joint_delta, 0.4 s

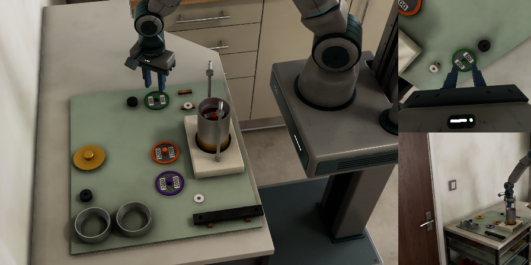R joints 24 31 11 114 -10 36 -60, 503 -120 72, 0 0 -100, 80 -60 0, 32. Torso joints 610. Base. Camera 580 893 1059, -13 -63 -76, -98 19 0

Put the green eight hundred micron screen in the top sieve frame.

R495514495502495483506500 B500500500
